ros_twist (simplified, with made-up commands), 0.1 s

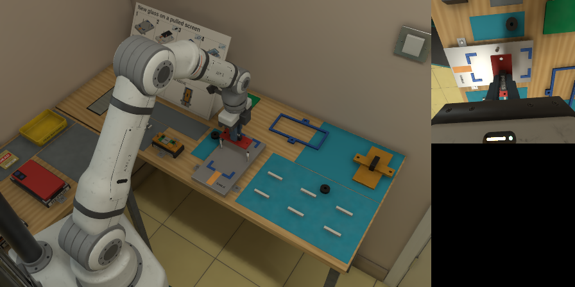R 578 138 104, 1 -1 -100, 95 30 1, 13. Camera 26 -551 1063, 38 55 -75, 80 -61 -4

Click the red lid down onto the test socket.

twist: {linear: {x: -0.149, y: 0.172, z: -0.009}, angular: {x: 0.00, y: 0.00, z: 0.00}}
gripper: {position: 0.006}
